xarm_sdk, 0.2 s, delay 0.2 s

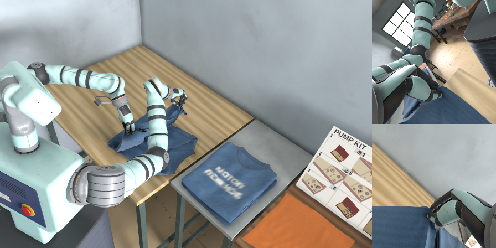R 669 -162 203, 18 -10 -98, 87 -46 21, 0, tips 14 35 103, 16 48 105, 4 48 105. L 415 -65 202, -4 -8 -100, 42 90 -9, 1, tips 12 -30 105, 17 -42 105, 4 -44 106. Base. Camera -352 -656 1174, 66 29 -69, 45 -89 5
right.set_servo_cartesian([668.8, -161.7, 203.2, 168.0, 0.1, 62.2])
right.set_gripper_position(5)
right.move_thumb(13.5, 34.8, 102.7)
right.move_index(16.1, 47.6, 104.7)
right.move_middle(4.0, 48.2, 104.6)
left.set_servo_cartesian([414.6, -65.1, 202.2, -174.7, 0.1, 155.3])
left.set_gripper_position(6)
left.move_thumb(12.2, -29.7, 105.4)
left.move_index(17.0, -41.7, 105.3)
left.move_middle(4.1, -43.9, 106.4)
base.move(0.0, 0.0, 0.0)

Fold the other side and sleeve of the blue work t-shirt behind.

right.set_servo_cartesian([668.3, -162.7, 202.4, 168.0, 0.1, 62.2])
right.set_gripper_position(0)
right.move_thumb(14.9, 48.9, 96.5)
right.move_index(16.4, 35.3, 99.6)
right.move_middle(4.1, 43.2, 102.3)
left.set_servo_cartesian([414.8, -65.3, 202.2, -174.7, 0.1, 155.3])
left.set_gripper_position(0)
left.move_thumb(15.1, -53.6, 95.5)
left.move_index(15.8, -27.0, 98.1)
left.move_middle(3.9, -34.0, 101.4)
